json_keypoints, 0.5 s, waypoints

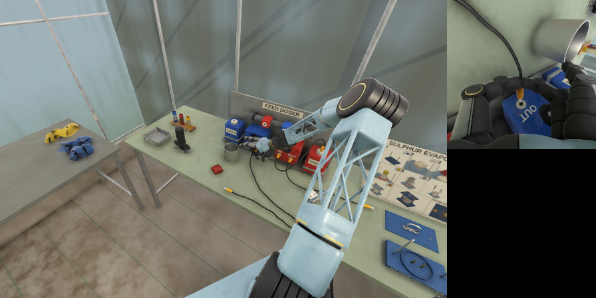R 756 -346 907, 60 24 -76, 64 42 64, 0, tips 0 -13 158, 30 88 179, 0 6 161, -30 103 173. Base. Head -23 41. Camera 18 170 1704, 70 -30 -65, -39 -92 0
{"arm": {"points": [684.0, -374.9, 998.1, 750.0, -350.3, 900.5, 762.8, -341.9, 913.3], "thumb": [0.0, -12.8, 157.7], "index": [30.3, 87.9, 178.8], "middle": [0.0, 5.9, 160.7], "ring": [-30.3, 103.2, 173.4]}, "base": [0.0, 0.0, 0.000], "head": [-0.403, 0.713]}

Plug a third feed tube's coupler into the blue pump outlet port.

{"arm": {"points": [690.4, -383.4, 1000.9, 756.4, -359.0, 903.2, 769.3, -350.6, 916.1], "thumb": [0.0, -1.6, 151.5], "index": [30.3, 92.9, 176.7], "middle": [0.0, -12.1, 148.5], "ring": [-30.3, 106.5, 171.1]}}
